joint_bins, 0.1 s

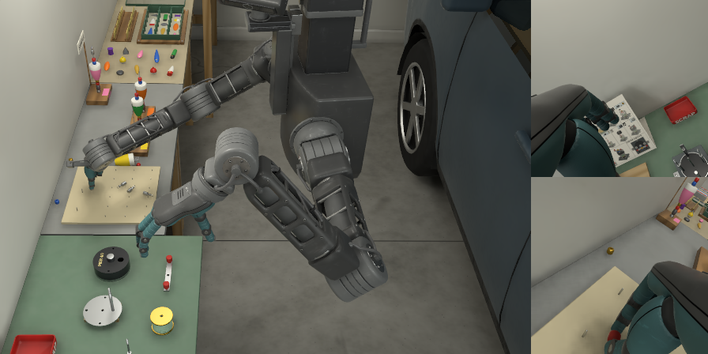R joints 48 17 -54 61 10 -96 118, 646 -244 38, 14 2 -99, 12 -99 -1, 2, tips 15 34 124, 16 57 126, 6 44 70, -10 41 62. L joints -13 86 63 104 90 -104 10, 382 529 552, 0 0 -100, -100 0 0, 96, tips 15 12 123, 21 -106 124, 4 -106 125, -13 -107 122. Torso joints 452. Base. Camera 375 1339 1389, -14 -75 -65, -99 15 4

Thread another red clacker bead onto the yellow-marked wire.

126 127 131 129 127 120 137 0 128 128 128 128 128 128 128 128 128 128 128 128 128 128 128 128 128 128 128 255 128 128 128 128 128 128 128 128 128 128 128 128 128 128 128 128
